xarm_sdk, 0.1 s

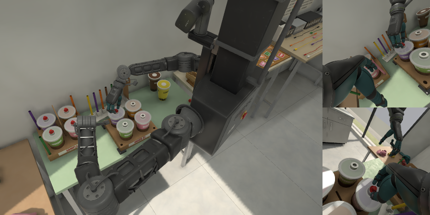R 517 150 170, -1 4 -100, -16 99 5, 23, tips 15 28 124, 24 65 125, 6 67 125, -10 40 62. L 451 364 223, 0 0 -100, -94 34 0, 89, tips 14 5 124, 24 -98 126, 6 -99 125, -10 -40 66. Base. Camera -206 662 1151, 41 -53 -74, -75 -66 6
right.set_servo_cartesian([517.4, 150.3, 169.6, 177.4, -0.4, -170.5])
right.set_gripper_position(206)
right.move_thumb(15.1, 27.9, 124.2)
right.move_index(23.7, 64.9, 125.5)
right.move_middle(6.1, 67.4, 124.9)
right.move_ring(-9.9, 40.4, 62.5)
left.set_servo_cartesian([450.6, 364.2, 222.5, 180.0, 0.2, -109.7])
left.set_gripper_position(786)
left.move_thumb(14.5, 5.2, 124.3)
left.move_index(23.9, -98.4, 125.7)
left.move_middle(6.1, -98.9, 125.2)
left.move_ring(-9.9, -40.0, 65.9)
base.move(0.0, 0.0, 0.0)

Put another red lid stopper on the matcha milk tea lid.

right.set_servo_cartesian([516.6, 147.5, 185.4, 177.4, -0.4, -170.5])
right.set_gripper_position(199)
right.move_thumb(15.1, 27.1, 124.2)
right.move_index(23.6, 66.9, 125.7)
right.move_middle(6.3, 67.0, 125.4)
right.move_ring(-10.2, 40.3, 65.4)
left.move_thumb(14.6, 5.5, 124.2)
left.move_ring(-9.9, -40.5, 65.4)
base.move(0.0, -0.1, 0.0)
